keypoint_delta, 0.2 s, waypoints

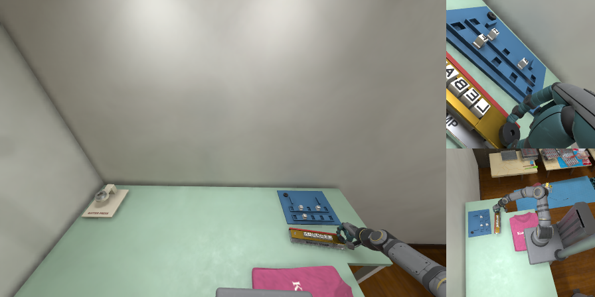R 525 730 341, 0 100 0, 15 0 99, 8, tips 3 23 105, 22 50 106, 6 38 58. Base. Camera 1576, 0 58 81, 100 0 0

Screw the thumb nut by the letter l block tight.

R500500500501501507499501492t511510497i496490495m500500500 B500500500
